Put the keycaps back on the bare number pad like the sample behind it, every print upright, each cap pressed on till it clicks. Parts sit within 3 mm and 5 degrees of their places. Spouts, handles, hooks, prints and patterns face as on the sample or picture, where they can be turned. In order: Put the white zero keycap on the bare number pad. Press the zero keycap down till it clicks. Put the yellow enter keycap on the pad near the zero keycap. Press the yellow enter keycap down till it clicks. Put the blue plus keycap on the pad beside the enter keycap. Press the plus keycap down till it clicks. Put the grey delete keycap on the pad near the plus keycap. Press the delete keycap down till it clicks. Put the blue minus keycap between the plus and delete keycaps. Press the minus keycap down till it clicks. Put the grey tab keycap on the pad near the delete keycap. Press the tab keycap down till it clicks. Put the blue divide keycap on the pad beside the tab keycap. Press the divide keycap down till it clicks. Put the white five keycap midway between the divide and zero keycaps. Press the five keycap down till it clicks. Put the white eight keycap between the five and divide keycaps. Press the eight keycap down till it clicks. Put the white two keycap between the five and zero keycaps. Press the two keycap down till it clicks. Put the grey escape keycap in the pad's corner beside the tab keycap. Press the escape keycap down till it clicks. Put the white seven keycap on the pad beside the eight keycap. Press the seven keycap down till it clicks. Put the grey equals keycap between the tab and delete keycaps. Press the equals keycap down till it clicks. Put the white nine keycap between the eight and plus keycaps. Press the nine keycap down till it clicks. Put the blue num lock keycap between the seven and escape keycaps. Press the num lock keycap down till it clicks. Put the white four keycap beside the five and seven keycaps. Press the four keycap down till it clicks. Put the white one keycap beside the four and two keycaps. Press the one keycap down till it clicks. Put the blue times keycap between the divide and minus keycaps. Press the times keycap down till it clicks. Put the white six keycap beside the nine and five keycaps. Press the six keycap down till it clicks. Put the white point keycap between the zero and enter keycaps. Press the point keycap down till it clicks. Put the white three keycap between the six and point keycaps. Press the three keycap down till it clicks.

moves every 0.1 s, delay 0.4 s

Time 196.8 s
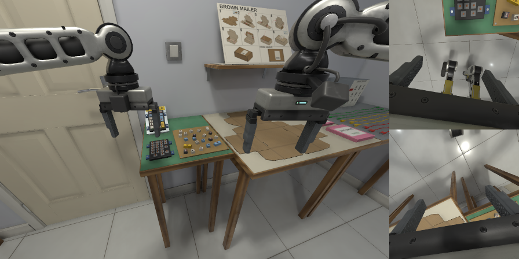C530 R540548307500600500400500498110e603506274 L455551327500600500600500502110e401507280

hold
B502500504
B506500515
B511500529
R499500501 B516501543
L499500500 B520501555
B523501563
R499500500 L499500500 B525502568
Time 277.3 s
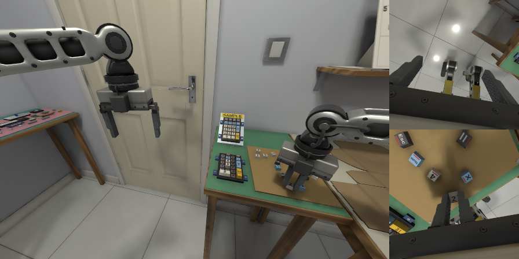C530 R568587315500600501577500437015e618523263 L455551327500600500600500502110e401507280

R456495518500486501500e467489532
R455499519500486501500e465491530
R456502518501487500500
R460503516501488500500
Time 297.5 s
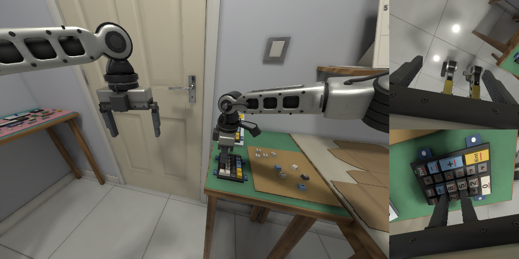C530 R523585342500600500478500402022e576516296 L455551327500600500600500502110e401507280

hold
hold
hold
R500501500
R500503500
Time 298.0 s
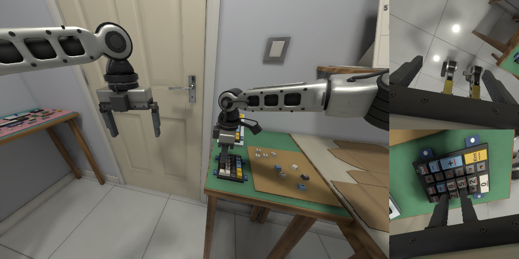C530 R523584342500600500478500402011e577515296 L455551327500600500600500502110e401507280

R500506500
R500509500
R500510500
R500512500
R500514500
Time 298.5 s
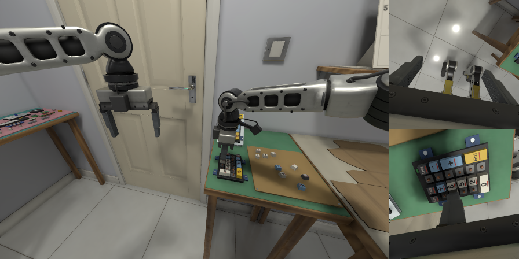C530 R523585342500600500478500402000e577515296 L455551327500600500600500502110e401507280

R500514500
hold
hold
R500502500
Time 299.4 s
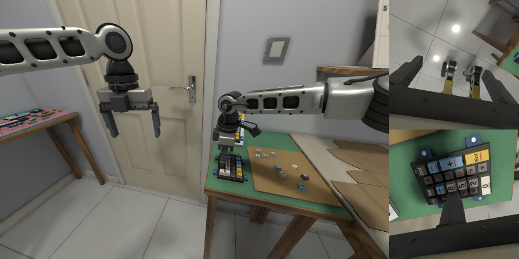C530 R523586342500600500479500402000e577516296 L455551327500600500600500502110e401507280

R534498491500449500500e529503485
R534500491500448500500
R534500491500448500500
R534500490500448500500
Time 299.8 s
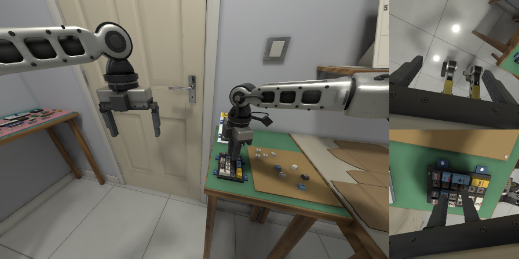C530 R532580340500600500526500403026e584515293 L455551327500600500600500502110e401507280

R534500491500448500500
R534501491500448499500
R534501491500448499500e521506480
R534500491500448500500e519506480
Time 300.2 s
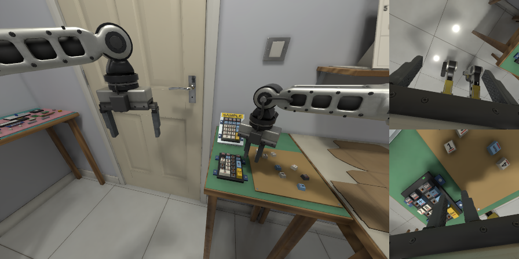C530 R547580336500600500587500451026e597518286 L455551327500600500600500502110e401507280

R534499491500449500500e518508480
R534500491500449500500e517508479
R534502491500448500500e516507478
R534503491500449500500
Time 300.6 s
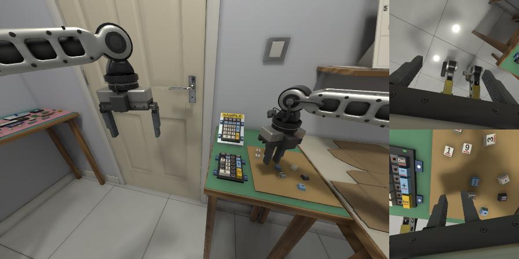C530 R563580332500600500596500527026e607522278 L455551327500600500600500502110e401507280

R530505492500453499500
R526508493500460499500
R518510495499472500500
R510509497500484500500
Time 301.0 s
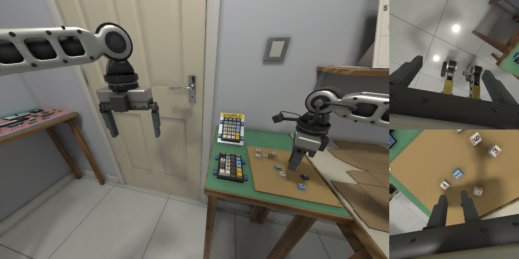C530 R578580328499600500549500587026e615525268 L455551327500600500600500502110e401507280

R504505499500493500500
R501502500
hold
hold
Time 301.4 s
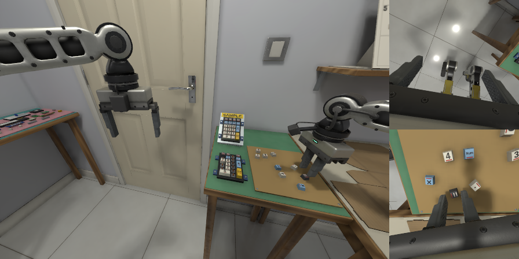C530 R588584326500600500499500600026e620529261 L455551327500600500600500502110e401507280

R500505500
R500510500500499500500
R500511500
R500509500
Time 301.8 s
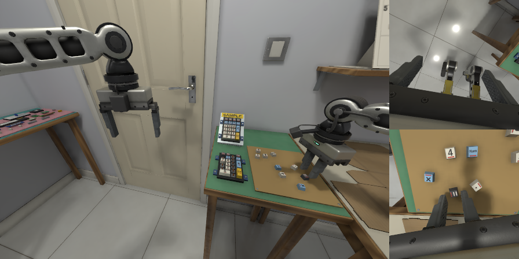C530 R589585326500600500495500600026e620530261 L455551327500600500600500502110e401507280

R500506500
hold
hold
R500500500500500500474
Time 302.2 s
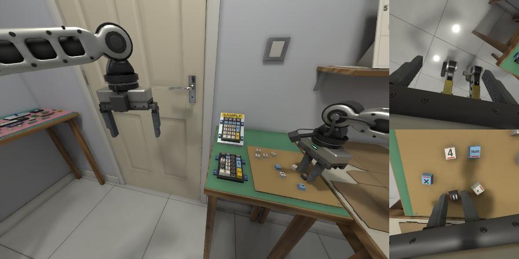C530 R589588326500600500494500600026e620531261 L455551327500600500600500502110e401507280

hold
hold
hold
hold
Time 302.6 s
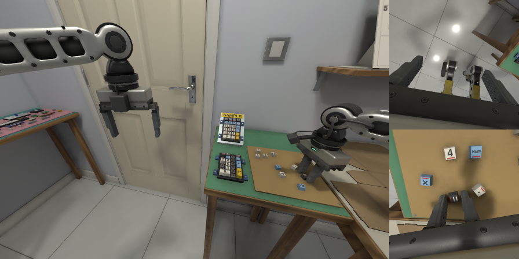C530 R589590326500600500495500600026e620531261 L455551327500600500600500502110e401507280

hold
R500494500
R498488501
R491487504500502500500
R482490508500503499500
R470489514500504499500e487488521
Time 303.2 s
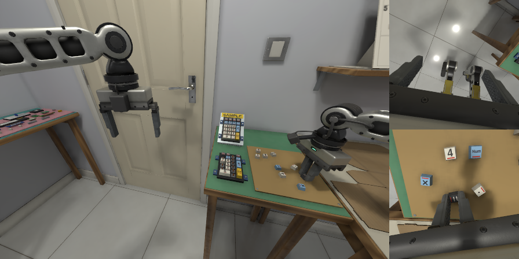C530 R589589326500600500495500600015e620531261 L455551327500600500600500502110e401507280

R461488517500505500500e481486528
R457491520500506500500e477489531
R455496521500507501500e474490531
R454499521501507501500e471492531
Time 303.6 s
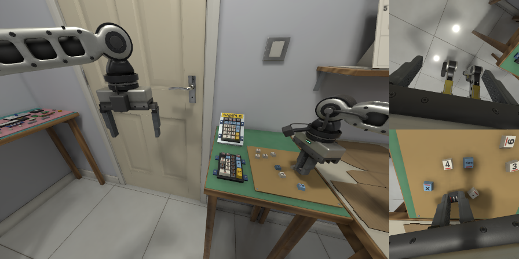C530 R583584328500600500498500600015e618529264 L455551327500600500600500502110e401507280

R455499521501506500500
R455501520500506500500
R455502520500507500500
R459503518501506500500
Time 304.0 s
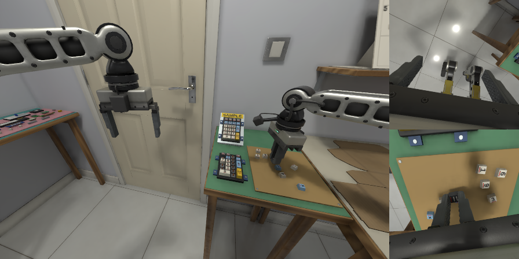C530 R563581337500600500508500600015e608524278 L455551327500600500600500502110e401507280

R466504516501505500500
R477505511
R487505506500502501500
R494504503
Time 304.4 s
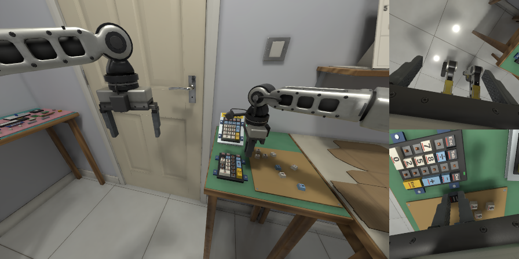C530 R543581346500600500518500598015e593522290 L455551327500600500600500502110e401507280

hold
hold
hold
hold
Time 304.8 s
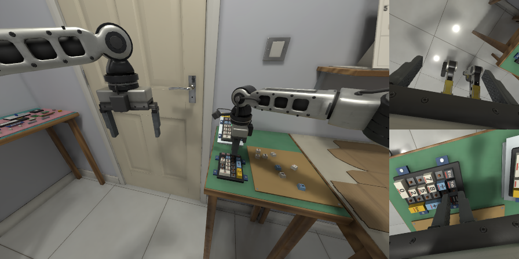C530 R534583349500600500522500598015e583524296 L455551327500600500600500502110e401507280

R501503499
R501507499
R501508500
R501506500
R501504500
R500502500500500500510
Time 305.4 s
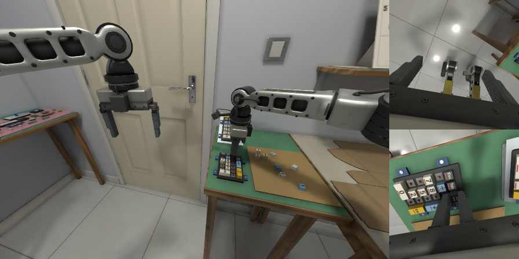C530 R534584350500600500522500598015e582524296 L455551327500600500600500502110e401507280

R500501500500500499507
R500500500
R500494500500500500500
R500490500
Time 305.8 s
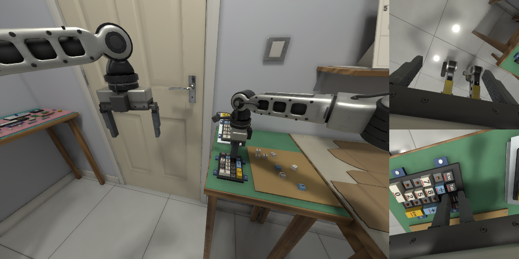C530 R534587349499600500522500598015e583525296 L455551327500600500600500502110e401507280

R500493500
hold
hold
R500499500500500500478
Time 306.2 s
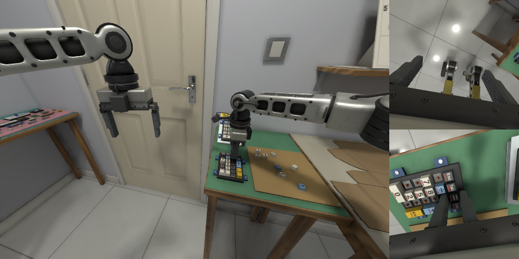C530 R534586349500600500522500598022e582525296 L455551327500600500600500502110e401507280

hold
hold
hold
R500501500
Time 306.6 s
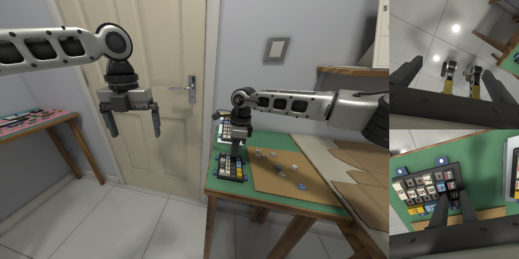C530 R534584349500600500522500598022e583524296 L455551327500600500600500502110e401507280

R500504500
R500507500
R500508500
R500509500
R500512500
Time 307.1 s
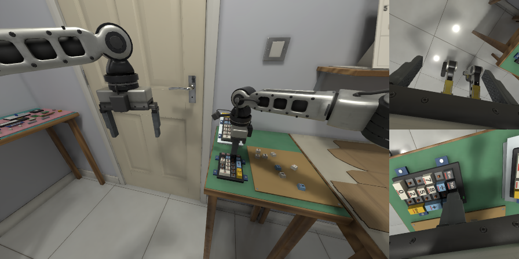C530 R534584349500600500522500598000e583524296 L455551327500600500600500502110e401507280

R500514500
R500514500
hold
hold
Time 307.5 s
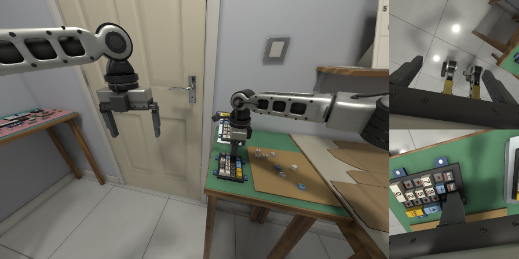C530 R534586350500600500522500598000e583525297 L455551327500600500600500502110e401507280

R500503500
R503491500499500500526
R516484501
R532483502
R545491503e524494485
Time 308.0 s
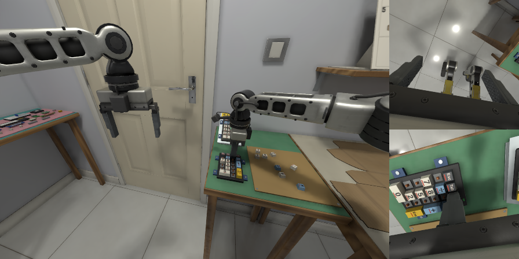C530 R534586350500600501522499598000e583526297 L455551327500600500600500502110e401507281

R552498503500501500500
R550503503
R544508503500501500500
R530510502
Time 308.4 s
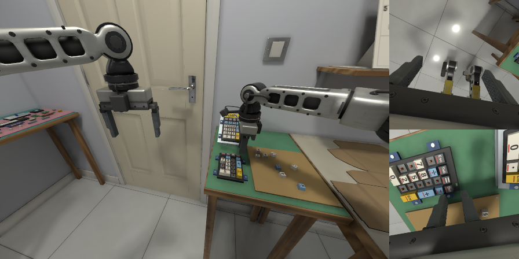C530 R544581350500600500522500598026e587524294 L455551327500600500600500502110e401507280

R517509501
R507506500
R502502500
hold
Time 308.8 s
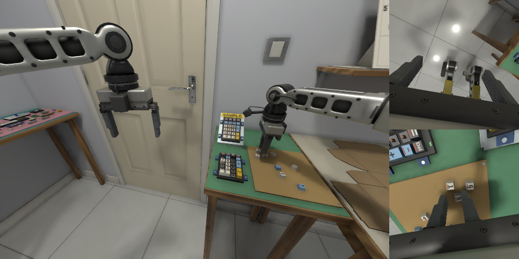C530 R564583352500600500524500597026e597525288 L455551327500600500600500502110e401507280

hold
R499505500500499500500
R499510500500498500500
R500511500
R500509500
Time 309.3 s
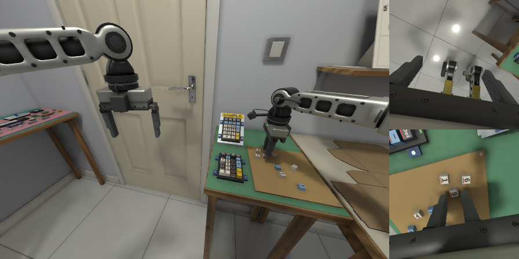C530 R567585352500600500524500597026e599526287 L455551327500600500600500502110e401507280

R500506500
R500503500
hold
R500500500500500500474
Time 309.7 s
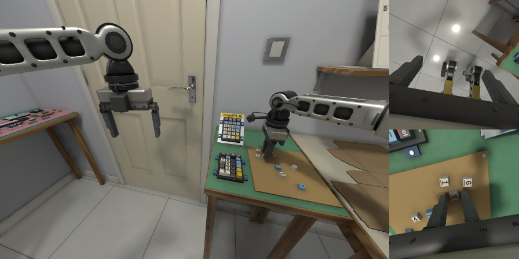C530 R567588352500600500522500598026e599527287 L455551327500600500600500502110e401507280

hold
hold
hold
hold
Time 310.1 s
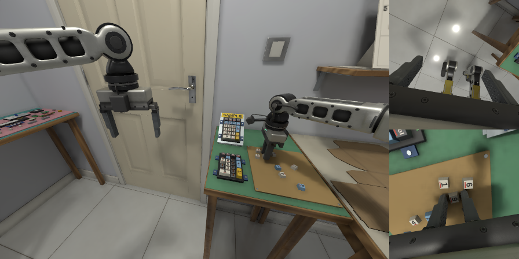C530 R567590352500600500522500598026e599528287 L455551327500600500600500502110e401507280

hold
R500494500
R498488499
R491487497
R481490494
R469489491
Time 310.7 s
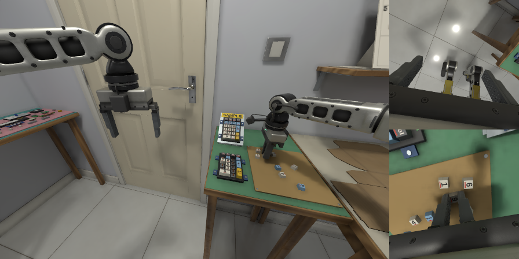C530 R567590352500600500522500598015e599528287 L455551327500600500600500502110e401507280

R459488488
R454492485e486491508
R454497485e484492509
R458502487e483496510
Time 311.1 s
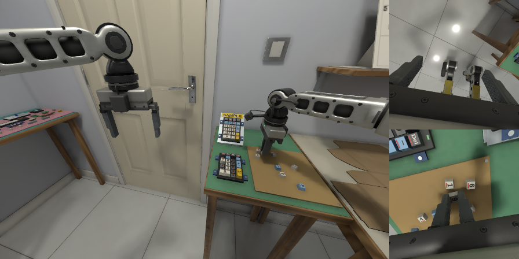C530 R563585351500600500522500598015e598526287 L455551327500600500600500502110e401507280

R464505489e484498509
R475506492
R485505495
R494503498
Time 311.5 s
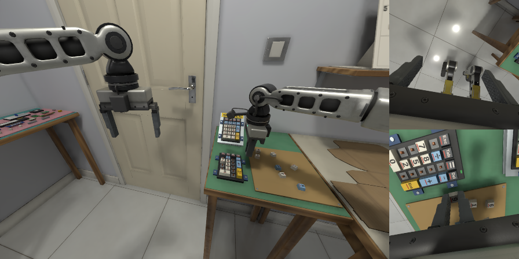C530 R544581344500600500522500598015e592522291 L455551327500600500600500502110e401507280

hold
R500500500
hold
R500501500
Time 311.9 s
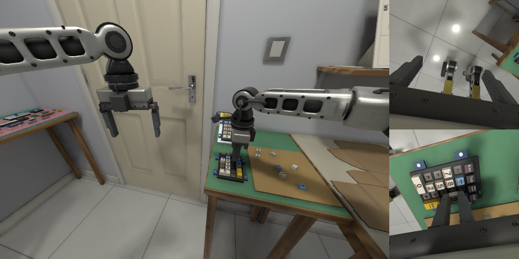C530 R532583340500600500522500598015e587522294 L455551327500600500600500502110e401507280

R500504500
R500507500
R500508500
R500506500
R500504500
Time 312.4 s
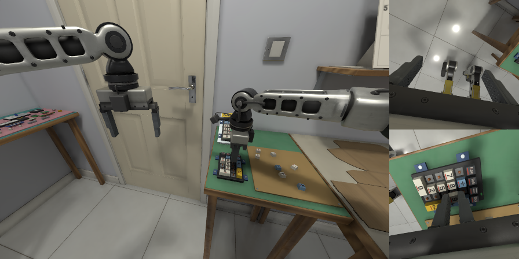C530 R532584340500600500522500598015e587522294 L455551327500600500600500502110e401507280

R500502500500500500510
R500501500500500500507
R500500500
R501494500
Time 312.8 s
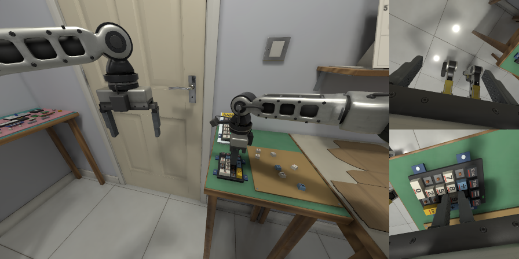C530 R532587340500600500522500598015e587523294 L455551327500600500600500502110e401507280

R501490500
R500492500
R500497500
hold
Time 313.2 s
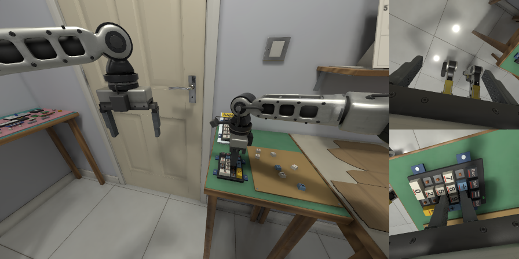C530 R532587340500600500522500598022e587523294 L455551327500600500600500502110e401507280

hold
R500500500500500500478
hold
hold
hold
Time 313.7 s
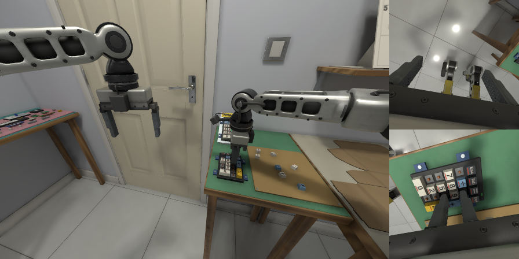C530 R532584340500600500522500598022e587522294 L455551327500600500600500502110e401507280

R500502500
R500505500
R500507500
R500509500
R500510500
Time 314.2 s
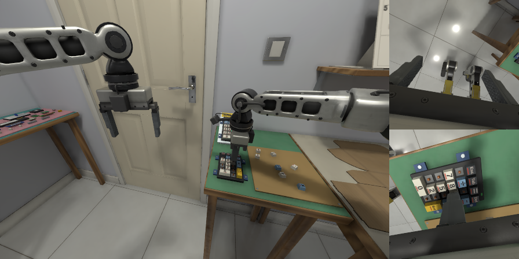C530 R532584340500600500522500598000e587522294 L455551327500600500600500502110e401507280

R500513500
R500515500
hold
hold
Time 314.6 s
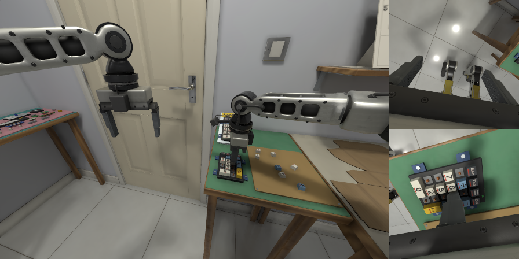C530 R532586340500600500522500598000e587523294 L455551327500600500600500502110e401507280

R500503500
R502491500499500500524
R514484499500499500500
R528483497501498500500
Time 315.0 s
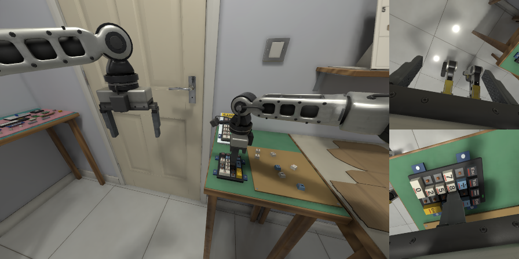C530 R532586341500600501522499598000e587524295 L455551327500600500600500502110e401507281

R539490495500497500500
R546495495500496500500
R550499494500496500500e529501477
R549502494499497500500
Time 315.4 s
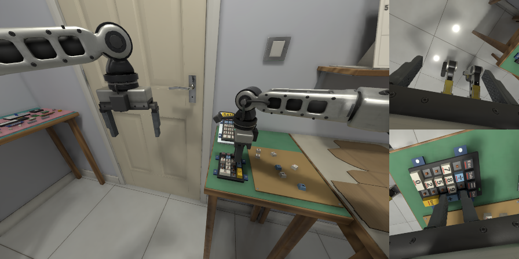C530 R536582340500600500521500598024e589522293 L455551327500600500600500502110e401507280

R544506495499497500500
R537509496500497500500
R526509497
R515509498
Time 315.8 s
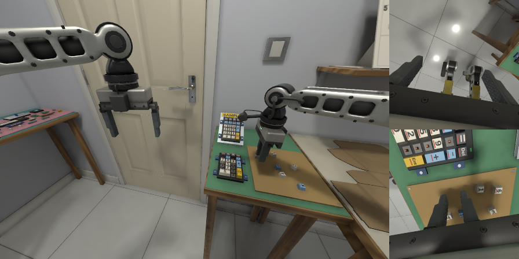C530 R557580338500600500516500599024e602522284 L455551327500600500600500502110e401507280

R506506500
hold
hold
hold
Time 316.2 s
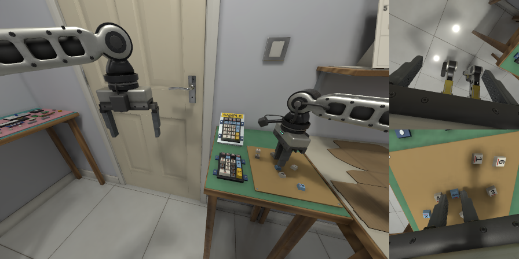C530 R571584336499600500513500599024e610526276 L455551327500600500600500502110e401507280

R500505500
R500510499
R500511499
R500509500
R500506500
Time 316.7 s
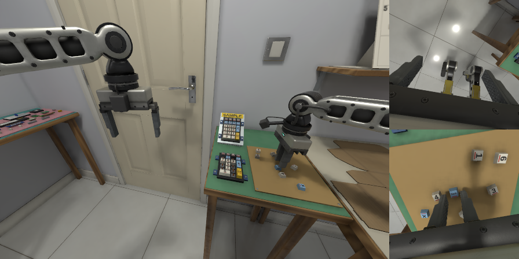C530 R572585336500600500513500599024e610526275 L455551327500600500600500502110e401507280

R500503500
hold
hold
R500500500500500500476
